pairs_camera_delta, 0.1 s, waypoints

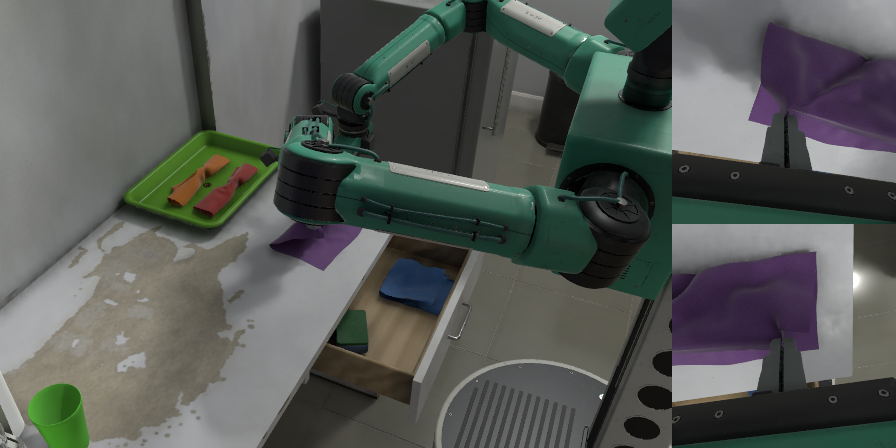R 37 -106 1518, 0 78 62, 42 -57 71, 2. L -47 -5 1389, -1 78 62, 40 -57 72, 2. Base. Camera 1692, 1 -78 -62

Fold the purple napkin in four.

R: position x=+6 y=+6 z=+2 rotation rx=+0.0 ry=-0.1 rz=+0.1 grip=+2 | L: position x=+6 y=+7 z=+2 rotation rx=+0.2 ry=+0.1 rz=+0.1 grip=+1 | base forward=+0 left=+0 turn_left=+0.0
